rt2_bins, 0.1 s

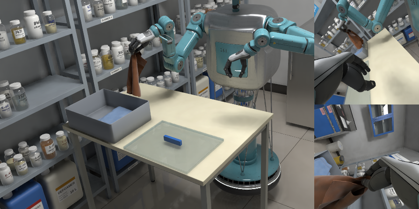R 576 -312 373, 33 -57 -75, 91 -1 41, 0, tips 15 44 122, 19 55 125, 3 52 123. L 401 175 263, 3 -8 -100, -33 94 -9, 30, tips 15 -24 125, 21 -69 126, 4 -69 126. Base. Camera 1858 994 953, -66 -61 -44, -63 76 -12

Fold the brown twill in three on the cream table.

0 135 128 129 128 125 128 255 128 128 128 128 128 128 128 128 128 128 128 128 128 128 128 175 128 128 128 128 128 128 128 128 128 128 128 128
